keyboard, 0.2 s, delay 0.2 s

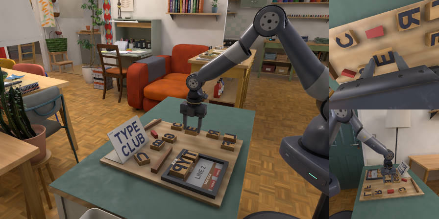R 135 466 891, 0 100 0, 91 0 -41, 55. Base. Camera 540, 1 39 92, 100 -2 0

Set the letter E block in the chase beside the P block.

> a9 r5 s32 q20 x10
